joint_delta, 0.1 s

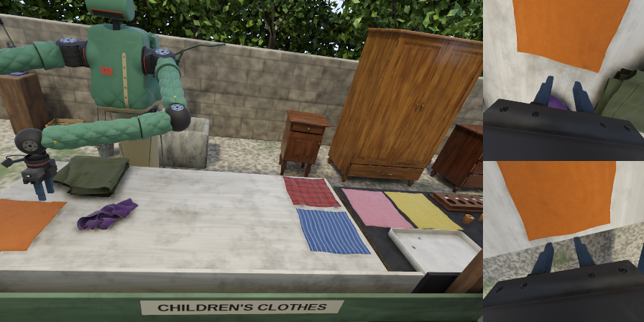R joints 78 49 -92 95 78 -76 -43, 835 -299 922, 7 0 -100, 100 0 7, 40. L joints 75 20 -87 86 72 -85 -23, 835 -55 929, 7 0 -100, -100 0 -7, 39. Torso joints 763. Base. Camera 1624 529 1565, -86 14 -48, 8 99 12

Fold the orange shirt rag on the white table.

R486478499453514496473500 L484467501436511506469500 B500500500
